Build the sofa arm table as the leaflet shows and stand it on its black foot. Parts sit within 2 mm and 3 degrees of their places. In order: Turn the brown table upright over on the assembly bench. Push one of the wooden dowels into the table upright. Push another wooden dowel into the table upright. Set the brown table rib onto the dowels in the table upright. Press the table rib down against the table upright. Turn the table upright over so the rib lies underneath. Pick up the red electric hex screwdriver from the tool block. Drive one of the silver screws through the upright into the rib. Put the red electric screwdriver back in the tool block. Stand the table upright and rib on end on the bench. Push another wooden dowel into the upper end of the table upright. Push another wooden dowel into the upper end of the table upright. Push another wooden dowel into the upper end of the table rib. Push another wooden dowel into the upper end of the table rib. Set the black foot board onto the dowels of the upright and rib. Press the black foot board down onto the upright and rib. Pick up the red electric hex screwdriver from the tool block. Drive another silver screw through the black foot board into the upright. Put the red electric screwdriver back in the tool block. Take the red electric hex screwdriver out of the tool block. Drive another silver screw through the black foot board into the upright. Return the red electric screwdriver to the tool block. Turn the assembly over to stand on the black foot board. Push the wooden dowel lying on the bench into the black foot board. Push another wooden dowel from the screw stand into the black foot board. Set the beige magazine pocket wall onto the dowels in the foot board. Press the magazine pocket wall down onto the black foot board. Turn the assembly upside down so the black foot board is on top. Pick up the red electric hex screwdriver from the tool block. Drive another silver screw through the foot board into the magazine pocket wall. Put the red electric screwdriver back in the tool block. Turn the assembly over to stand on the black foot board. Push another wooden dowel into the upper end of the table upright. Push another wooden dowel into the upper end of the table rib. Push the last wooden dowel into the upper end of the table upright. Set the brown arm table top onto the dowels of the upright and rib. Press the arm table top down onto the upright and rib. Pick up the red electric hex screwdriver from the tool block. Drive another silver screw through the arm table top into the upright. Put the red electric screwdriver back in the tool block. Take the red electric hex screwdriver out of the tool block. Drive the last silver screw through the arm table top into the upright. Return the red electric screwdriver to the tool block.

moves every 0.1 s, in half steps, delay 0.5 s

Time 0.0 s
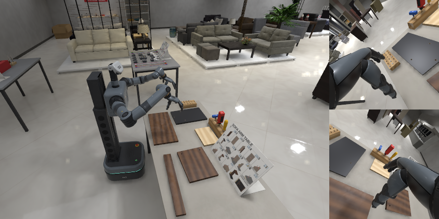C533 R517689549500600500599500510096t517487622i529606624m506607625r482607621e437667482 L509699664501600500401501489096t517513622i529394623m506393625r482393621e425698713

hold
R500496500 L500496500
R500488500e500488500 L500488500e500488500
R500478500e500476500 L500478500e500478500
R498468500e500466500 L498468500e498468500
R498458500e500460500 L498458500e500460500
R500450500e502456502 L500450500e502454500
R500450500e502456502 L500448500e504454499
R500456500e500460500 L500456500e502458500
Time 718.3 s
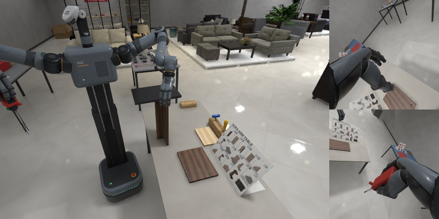C533 R346573398501600500587500450035t517519624i526570625m506571625r486563621e269547475 L500620469500600500517500599072t516498624i528409625m506409625r483409621e491550576

B500500557
L499498503 B499501563
B499501567
B500501573
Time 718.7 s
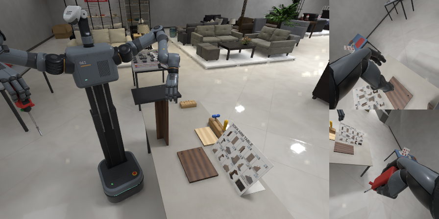C533 R363573396500600500592500460035t517519624i526570625m506571625r486563621e276547465 L508621484500600500506500600072t516498624i528409625m506409625r483409621e487550588

L502500504 B500501576
R503496503500498500500 B500501579
B500501581
B499501583
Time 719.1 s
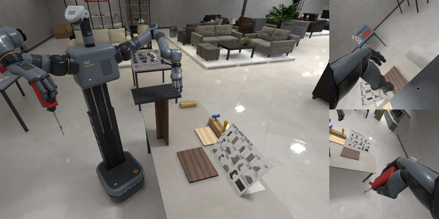C533 R394573397500600500598500480035t517519624i526570625m506571625r486563621e296547445 L517620513500600500485500599072t516498624i528409625m506409625r483409621e474550613

B499501584
B499501583
B499501583
R498498502 B499501581
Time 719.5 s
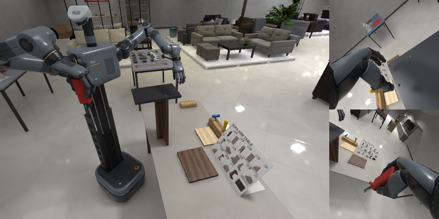C533 R428573407500600500600500505035t517519624i526570625m506571625r486563621e322547430 L520620549500600500462500593072t516498624i528409625m506409625r483409621e455550636

B500501578
B500501575
B499501572
B499501567
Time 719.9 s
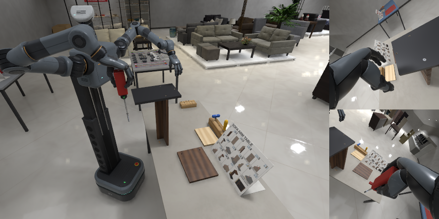C533 R461572426500600500595500530035t517519624i526570625m506571625r486563621e352547421 L514620586500600500440500580072t516498624i528409625m506409625r483409621e429550654

B499501562
B499501556
B499501551
R497498496t508548480i497469487m500480492 L499500497 B499501545
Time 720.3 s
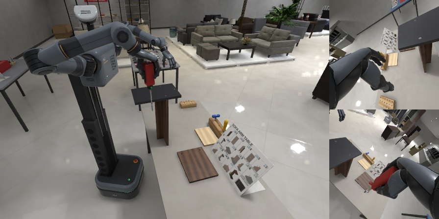C533 R483573446500600500587500549035t517519624i526570625m506571625r486563621e374547420 L503620614500600500425500566072t516498624i528409625m506409625r483409621e408550662

B499501537
B499501530
L501498498 B500501523
B500501516
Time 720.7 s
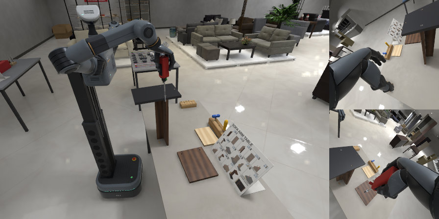C533 R500573471500600500576500565035t517519624i526570625m506571625r486563621e403547424 L485620640500600500413500549072t516498624i528409625m506409625r483409621e380550668

R499498497500502500500 L501498498 B499501507
hold
hold
R497496498
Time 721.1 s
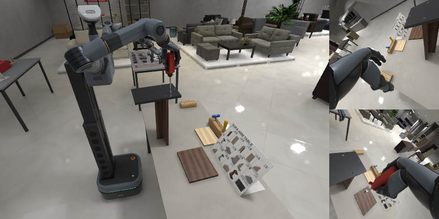C533 R507573484500600500569500572035t518519624i526570625m506571624r486563621e414547427 L475620650500600500409500541072t516498624i528409625m506409625r483409621e368550668

hold
hold
B500500500
E510504
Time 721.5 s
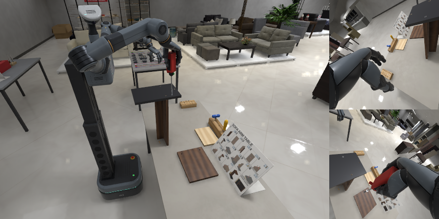C533 R507573485500600500569500573035t518519624i526570625m506571624r486563621e415547428 L474620651500600500408500539072t516498624i528409625m506409625r483409621e366550668

E535512
E568524
E595533
E606537
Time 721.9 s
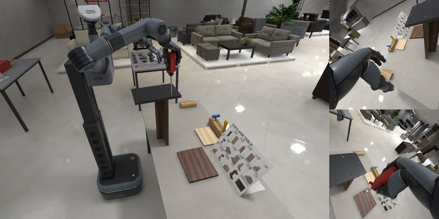C533 R507573485500600500569500573035t518519624i526570625m506571624r486563621e415547428 L474620651500600500408500540072t516498624i528409625m506409625r483409621e366550668

Rt506548479m500481492 E597534
E569525
hold
hold
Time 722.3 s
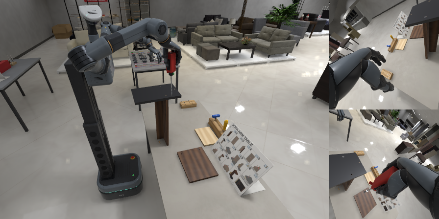C533 R507573485500600500569500573035t518519624i526570625m506571624r486563621e415547428 L474620651500600500408500540072t516498624i528409625m506409625r483409621e366550668

hold
hold
hold
hold
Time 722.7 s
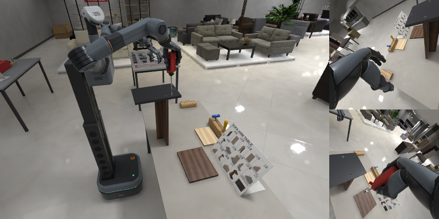C533 R507573485500600500569500573035t517519624i526570625m506571624r486563621e415547428 L474620651500600500408500540072t516498624i528409625m506409625r483409621e366550668

R498500507500498500500 L499500496500502500500
R490508534500488500500 L502504478504516499500
R481516566500476500500 L505508459506530500500
R478520582499470503500 L508512450506536500500
R481522583499468503500 L508512450506536500500
R479522583501468502500 L508512450508536499500
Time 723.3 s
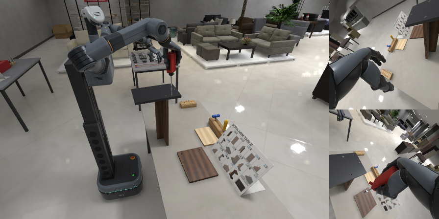C533 R507573485500600500569500573035t517519624i526570625m506571624r486563621e415547428 L474620651500600500408500540072t516498624i528409625m506409625r483409621e366550668

R478522582501470502500 L506510450508536499500
R477524578500470500500 L502508450506536500500
R478526571502472499500 L501508448506536498500
R486532546502482499500 L502508450507536497500
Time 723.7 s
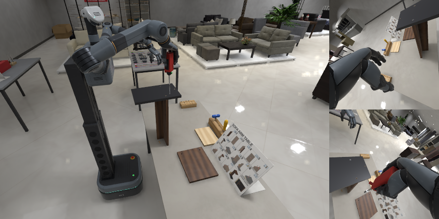C533 R503577499499600500554501584035t517519624i526570625m506571624r486563621e423550429 L475622642501600504419498559072t516498624i528409625m506409625r483409621e372553670

R493538520 L503506452507536497500
R497524503 L501504452507536497500
R499506498500500500500 L497504449507536495500
L497504449507538495500
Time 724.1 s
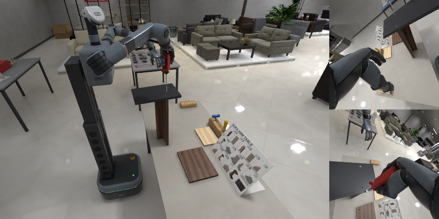C533 R498582517498600499533501594035t517519624i526570625m506571624r486563621e435555431 L477625631504599510438495578072t516498624i528409625m506409625r483409621e380558672

R497496499 L496504452507538497500
L497504454506538498500
L497502454505538496500e540508493
Re498496501 L495502455505536496500e536506494
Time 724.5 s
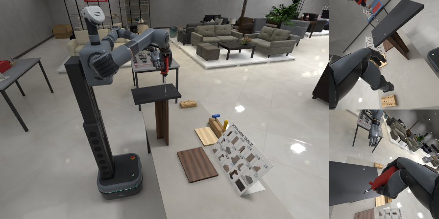C533 R497589521498600500528501596035t517519624i526570625m506571624r486563621e436556432 L478626621509599514462491592072t516498624i528409625m506409625r483409621e388562673

L493502455507536495500
L492502458506536493500
L490500459504536494500
L490500459505536496500
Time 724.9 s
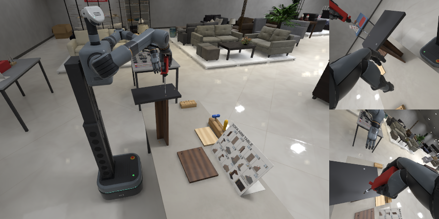C533 R497589521498600500528501596035t517519624i526570625m506571624r486563621e436556432 L478627610516597515490486599072t516498624i528409625m506409625r483409621e396565672

L490500459507538495500
L490500459507538495500
L490500459507538495500
L489500461505538496500
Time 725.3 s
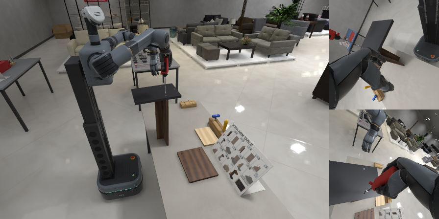C533 R497589521498600500528501596035t517519624i526570625m506571624r486563621e436556432 L477628601524596515513482597072t516498624i528409625m506409625r483409621e402567671

L485500463505538496500
L486500465504536494500e530502484
L486500465505536496500e533498481
L484500465505536496500
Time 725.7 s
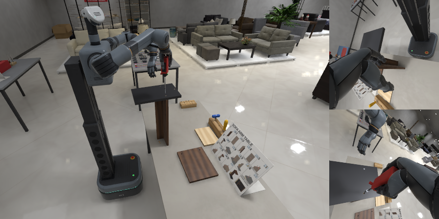C533 R497589521498600500528501596035t517519624i526570625m506571624r486563621e436556432 L475627591532594511543475587072t516498624i528409625m506409625r483409621e412570667

L484500465505536496500
L485498467505536496500
L483498468505538496500
L481500469505538496500
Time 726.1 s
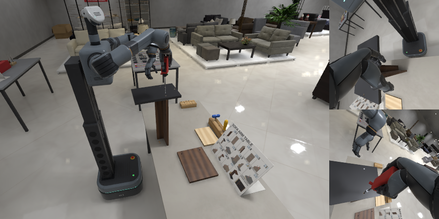C533 R497589521498600500528501596035t517519624i526570625m506571624r486563621e435555432 L473628582538593505565470570072t516498624i528409625m506409625r483409621e420571663

L482500471505536496500
L482500471505536496500
L480500471506536498500
L481502473506536498500
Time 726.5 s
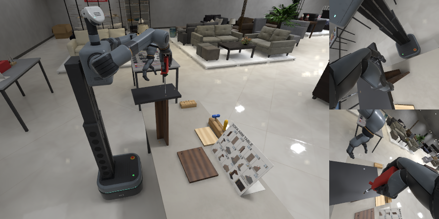C533 R497589521498600500528501596035t517519624i526570625m506571624r486563621e436556432 L470628576540591499579466551072t516498624i528409625m506409625r483409621e425572660

L481502473506536498500e526494473
L479500474506536498500
L477500475506538498500
L476500477506538500500
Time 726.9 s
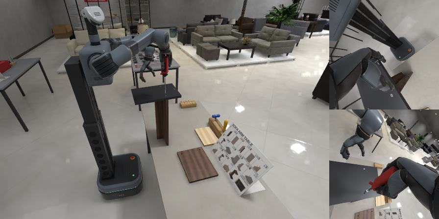C533 R497589521498600500528501596035t517519624i526570625m506571624r486563621e436556432 L466628568542590489590462522072t516498624i528409625m506409625r483409621e433574653

L479500478506536500500
L479502478506536500500
L477502479506538500500
L477502481506536500500
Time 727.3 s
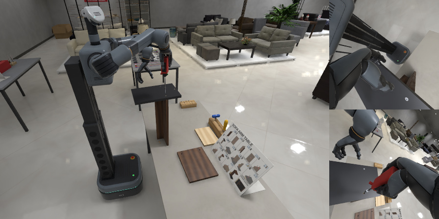C533 R497589521498600500528501596035t517519624i526570625m506571624r486563621e435555432 L461628561539590482591460495072t516498624i528409625m506409625r483409621e438573647

L476502482506536500500
L476502483507536502500
L477502485507536502500
L477502485509536501500e517492466
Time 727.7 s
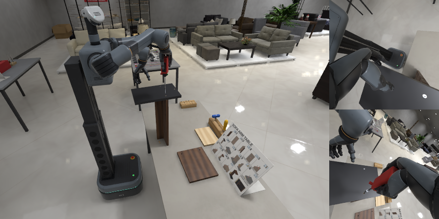C533 R497589521498600500528501596035t517519624i526570625m506571624r486563621e435555432 L456628556533591476586460467072t516498624i528409625m506409625r483409621e443573640

L475504486509536501500e516488464
Rt506548480i498470487 L475504486510536503500e515482462
L476502488508536503500e511464463
L476502488508536503500e510468466
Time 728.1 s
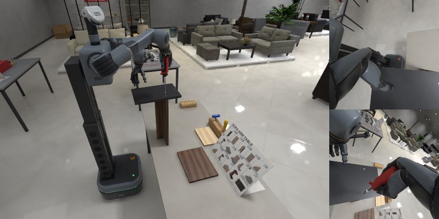C533 R497589521498600500528501596035t517519624i526570625m506571624r486563621e435555432 L452629552527593473575463445072t516498624i528409625m506409625r483409621e446573635

L474506489510534503500e510470460
L477518490509532501500e509472462
L482528492507528502500e507486469
L488520496503516501500
